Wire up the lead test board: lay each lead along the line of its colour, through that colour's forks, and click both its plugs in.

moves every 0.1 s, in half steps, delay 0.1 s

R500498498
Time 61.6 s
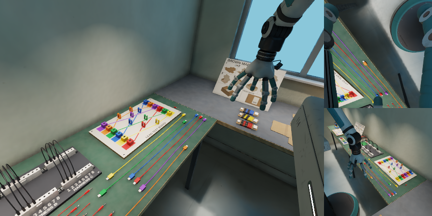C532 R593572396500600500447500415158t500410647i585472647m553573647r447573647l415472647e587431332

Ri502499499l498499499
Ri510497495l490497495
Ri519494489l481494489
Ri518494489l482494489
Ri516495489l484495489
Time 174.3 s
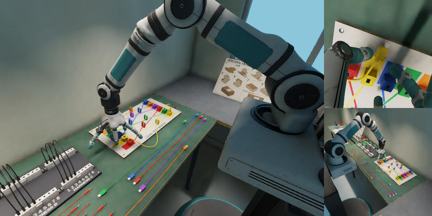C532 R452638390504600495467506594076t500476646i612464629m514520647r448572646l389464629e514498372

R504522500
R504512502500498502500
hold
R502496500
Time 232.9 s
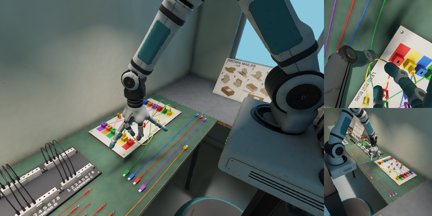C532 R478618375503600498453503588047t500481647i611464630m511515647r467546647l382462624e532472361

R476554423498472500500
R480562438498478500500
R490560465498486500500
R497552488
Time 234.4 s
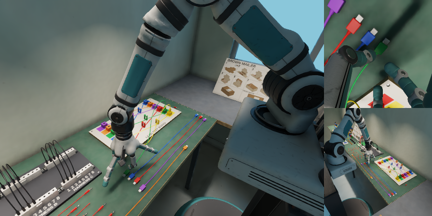C532 R471637357504600498433504575047t500481647i611464630m511515647r467546647l382462624e518485353

R511514511504498498500
R518530522507498495500
R514534520506498497500
R507528507504498498500
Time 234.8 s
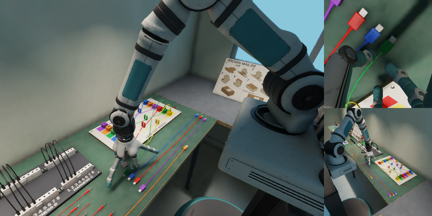C532 R473642360506600501433503574047t500481647i611464630m511515647r467546647l382462624e516488354

R499516494
R493506485
R492502483
R493502485
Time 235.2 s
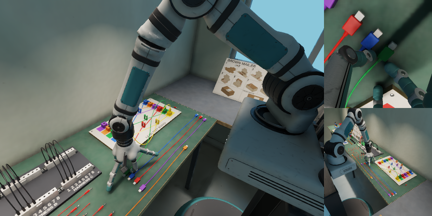C532 R472645358507600503432503573047t500481647i611464630m511515647r467546647l382462624e514491353

R497500492
Rm501501500
Rm503502501
Rm504503501
Rt500502500m498495500
hold
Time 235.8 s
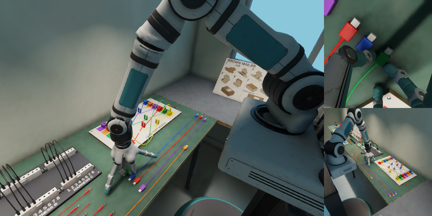C532 R471646356507600503432503573046t500481647i611464630m510514646r467546647l382462624e513492351

hold
R504500500t500501499m497496499
Rt500503499m496496500
Rt500504498m496496499
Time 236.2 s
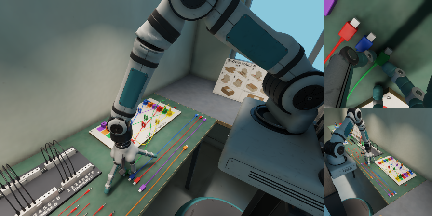C532 R471646356506600502432502573043t500482647i611464630m508511647r467546647l382462624e513492351

Rt500505498m495496499
Rt500507497
Rt500507496m495497497
Rt500508496m497498497
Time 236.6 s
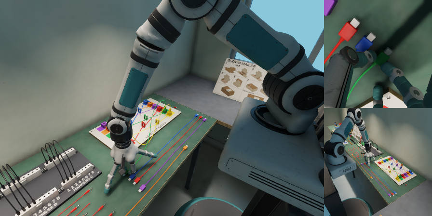C532 R471645356506600502432502573041t500483647i611464630m507510648r467546647l382462624e513492351

Rt500508496m499500498
Rm501498498
Rt500506498m501496498
Rt500504499m502493498
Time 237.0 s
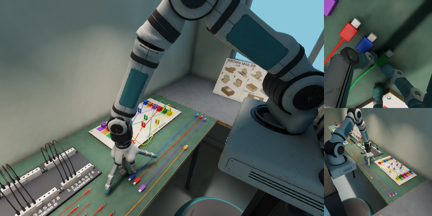C532 R472646356506600502432503573041t500485646i611464630m506512647r467546647l382462624e513492351

R502498500t500501500m502491498
R502496500t500500501m503490498
R502492500
R502486500
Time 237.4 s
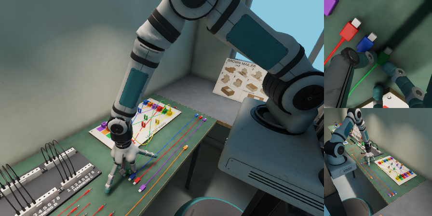C532 R472645356506600502432503574042t500483648i611464630m510510647r467546647l382462624e513491351

R502480500t500502497m492502499
R502476500t500503496m491502498
R502470500t500503495m490501497
R502464500t500504495m492499496
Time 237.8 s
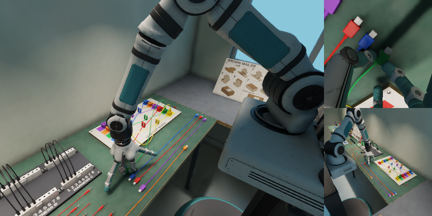C532 R471642356506600503432503573042t500483647i611464630m507511647r467546647l382462624e515489351

R502460500t500504497m495496497
R502462500t500504500m501493498
R502476502
hold
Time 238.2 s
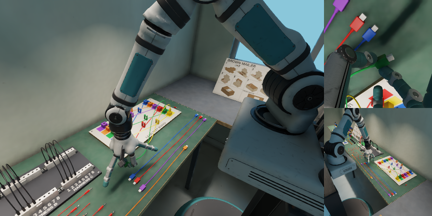C532 R471634356506600503432502573041t500484644i611464630m502513646r467546647l382462624e519483351

hold
hold
R508470505
R513440511500498502500
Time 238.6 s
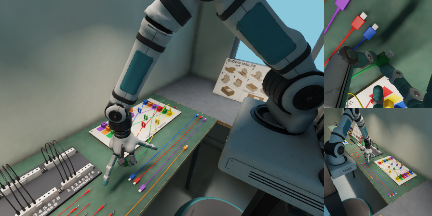C532 R471633356507600502432503573041t500484646i611464630m505511647r467546647l382462624e519483351

R514418518498496504500
R518406522498496502500
R518400524500496502500
R516398522500496502500
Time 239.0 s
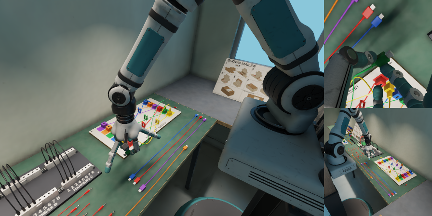C532 R474617360505600502431502572041t500484646i611464630m505511647r467546647l382462624e531471352

R509400525500496502500
R501402530498496502500
R478412536498496502500
R457424542500496502500
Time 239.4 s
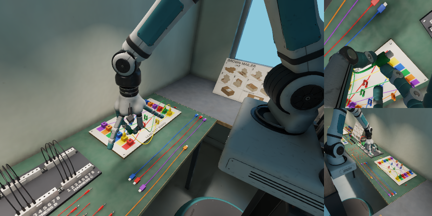C532 R476595365502600501428501570041t500484646i611464630m505511647r467546647l382462624e546461353

R435442546
R423460548500498502500
R417472548
R419478546500498502500
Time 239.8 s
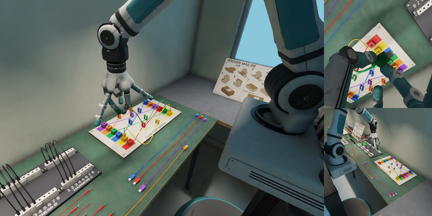C532 R462582375501600500427501568041t500484646i611464630m505511647r467546647l382462624e544462356

R434482537
R453486527500498502500
R476492514
hold
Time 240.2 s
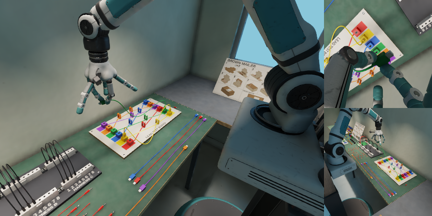C532 R447578383501600500426501567041t500484646i611464630m505511647r467546647l382462624e535469360

hold
hold
hold
hold
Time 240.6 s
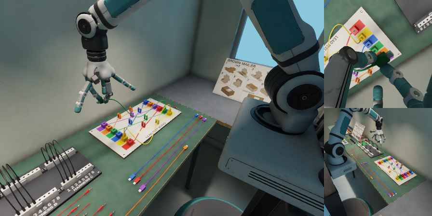C532 R446578383500600500426500567041t500484646i611464630m505511647r467546647l382462624e534470360

hold
hold
R500500504
R491518513
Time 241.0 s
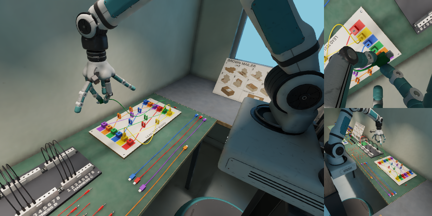C532 R446578383500600500426500567041t500484646i611464630m505511647r467546647l382462624e534470360

R480536522
R478542522
R480534518
R491518511
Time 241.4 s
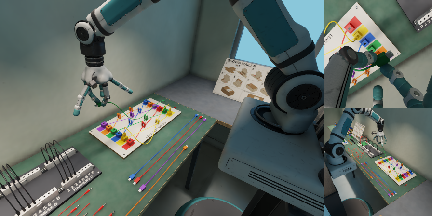C532 R442585387500600500426500567041t500484646i611464630m505511647r467546647l382462624e529475362

hold
hold
hold
hold
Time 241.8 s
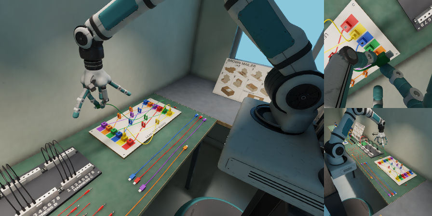C532 R440588388500600500426500567041t500484646i611464630m505511647r467546647l382462624e527477363

hold
hold
hold
hold
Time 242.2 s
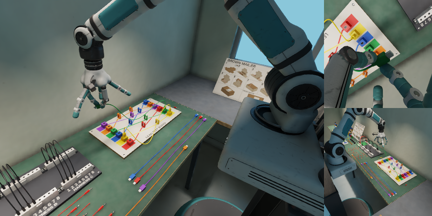C532 R440588388500600500426500567041t500484646i611464630m505511647r467546647l382462624e527477363

R495522508
R488548515
R491568511
R498572504
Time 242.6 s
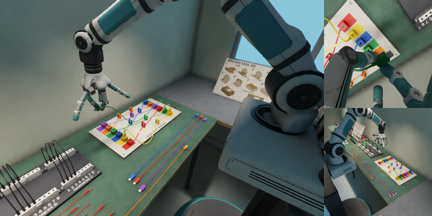C532 R439593390500600500425500567041t500484646i611464630m505511647r467546647l382462624e524480365

R504562500
R504546500
R504526500
hold
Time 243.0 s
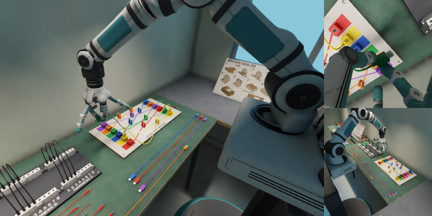C532 R438607390500600500426500567041t500484646i611464630m505511647r467546647l382462624e519487366

hold
hold
hold
R488498519500504500500
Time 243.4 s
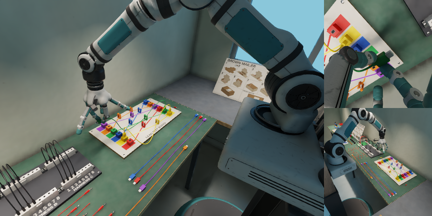C532 R438608390500600500426500567041t500484646i611464630m505511647r467546647l382462624e519487366

R476502540500510500500
R490518557500516500500
R513536564500520502500
R530550559500518502500
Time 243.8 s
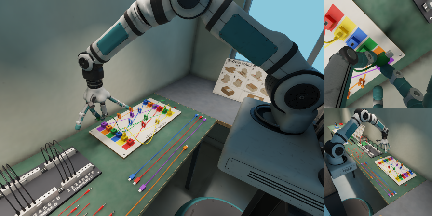C532 R435611400500600500432500573041t500484646i611464630m505511647r467546647l382462624e517492370

R533562546500514500500
R524574525500508500500
R509578509
R502564502
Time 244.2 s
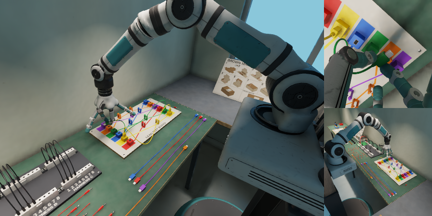C532 R440626408500600499439501579041t500484646i611464630m505511647r467546647l382462624e515499376

R502546500
R502522500
R504506500
hold
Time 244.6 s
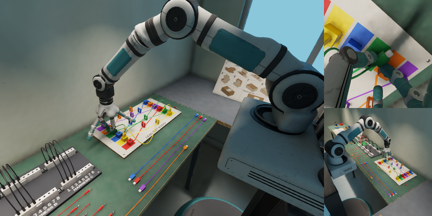C532 R440635408500600500438500579041t500484646i611464630m505511647r467546647l382462624e512506378

hold
R500508498500504500500t500500501m504498500
R500518498m506496500
R502520498500502500500t500501501m507495499
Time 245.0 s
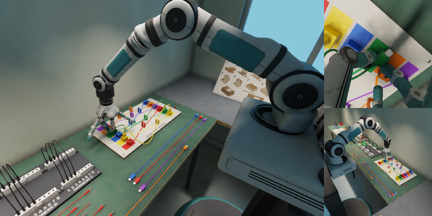C532 R440636408500600500440500580042t500483647i611464630m507511647r467546647l382462624e512506378

R502514500t500503500m504494499
R502510500t500504499m499495498
R502508500t500505497m494496498
R502506500
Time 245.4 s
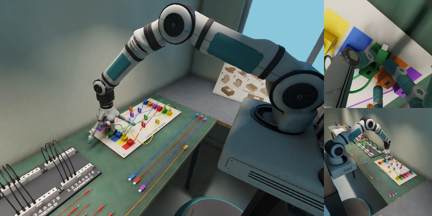C532 R440640408500600500440500580044t500483648i611464630m513509648r467546647l382462624e511509378

R502506500
Rt500500499m495500498
Rm493500497
Rt500499500m491499496
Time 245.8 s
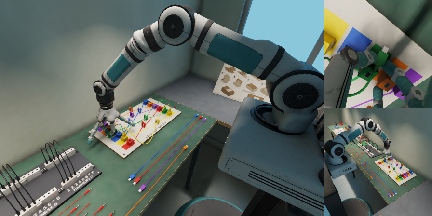C532 R440641407500600500440500580042t500483647i611464630m509511648r467546647l382462624e511510378

Rm492497495
Rt500501500m495495496
Rt500503500m499493497
hold
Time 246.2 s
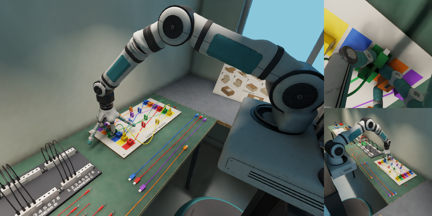C532 R440641407500600500440500580041t500482647i611464630m502511645r467546647l382462624e511511378

hold
R502494502500506502500
R502492502500510502500t500504497m508500503
R502494502500508500500t500505496m511499504
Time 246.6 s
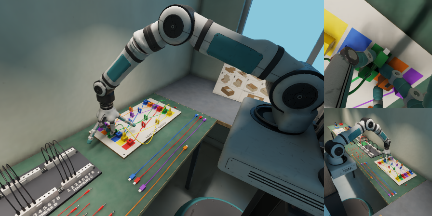C532 R440641408500600500443500582041t500482648i611464630m503510645r467546647l382462624e511510378

R502496500t500507494m513497503
hold
Rt500504498m499494498
Rt500500502m489495495
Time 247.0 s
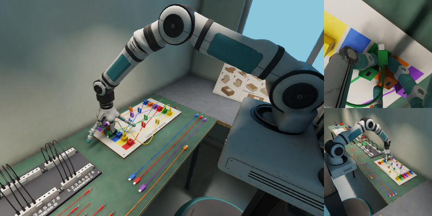C532 R440640408500600500445500583044t500487643i611464630m518510650r467546647l382462624e511510378

hold
hold
hold
Rt500504500m498499499
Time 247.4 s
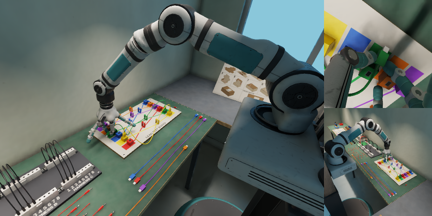C532 R440640408500600500444500583042t500484647i611464630m509511648r467546647l382462624e511510378

Rt500511499m490488491
hold
Rt500512498
Rt500517494
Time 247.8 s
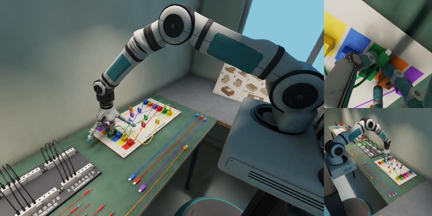C532 R440640408500600500444500583040t500486650i611464630m506512647r467546647l382462624e511510378

Rt500520490
Rt500520487
hold
hold
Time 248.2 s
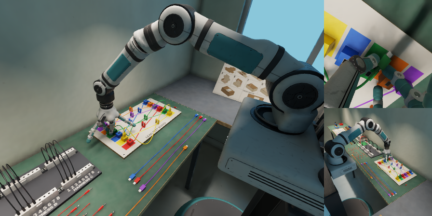C532 R440640408500600500444500583040t500492648i611464630m505517648r467546647l382462624e511510378

hold
hold
hold
R507488495
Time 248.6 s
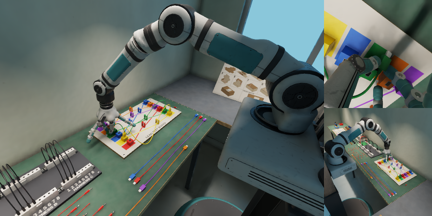C532 R440640408500600500444500583039t500494646i611464630m506519649r467546647l382462624e511510378

R513476489
R517466496
R519462510
R528468525
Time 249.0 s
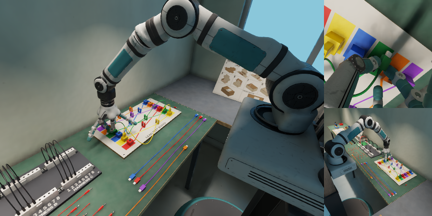C532 R442635407500600500444500583039t500494646i611464630m506519649r467546647l382462624e512505377

R537478534
R540488536
R537496534
R529504527
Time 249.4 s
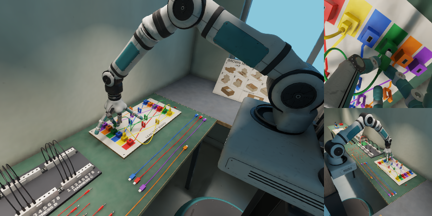C532 R450631414500600500444500583039t500494646i611464630m506519649r467546647l382462624e517499380

R520512516
R511508507
hold
hold
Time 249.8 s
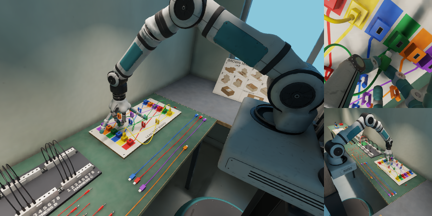C532 R453633417500600500444500583039t500494646i611464630m506519649r467546647l382462624e518499383

R502498500
R502500502502498500500
R499510510502486500500
R494520517500476500500
R495522514500482500500
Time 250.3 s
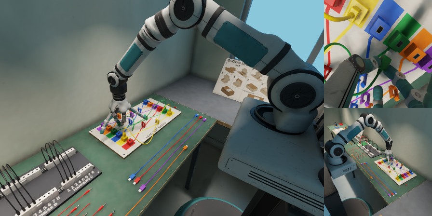C532 R453634418500600501441499581039t500494646i611464630m506519649r467546647l382462624e518500383

R500518504
R500510496
R498502496
R497498494
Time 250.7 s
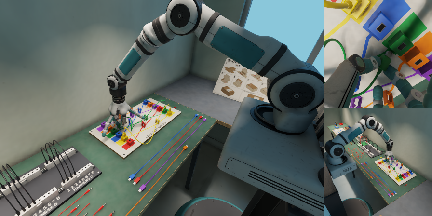C532 R452639419500600500435500576039t500494646i611464630m506519649r467546647l382462624e516504384

R497496492
R497490492
R495484491
R493484489
